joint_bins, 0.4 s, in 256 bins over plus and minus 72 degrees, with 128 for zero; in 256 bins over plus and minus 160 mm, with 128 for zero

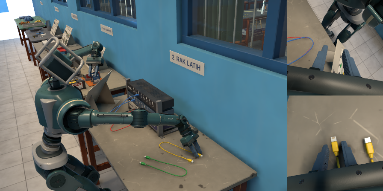R joints 90 38 -122 53 72 -64 97, 619 -483 797, 19 -53 -82, -94 -35 1, 29. L joints 127 63 -103 99 152 -109 -84, 320 246 1135, -46 -45 -76, -70 71 1, 34. Torso joints 329. Base. Camera -235 -1445 1742, 44 80 -41, 86 -51 -7

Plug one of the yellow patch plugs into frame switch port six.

127 128 128 128 128 128 128 68 128 128 128 128 128 128 128 78 128 128 128 128
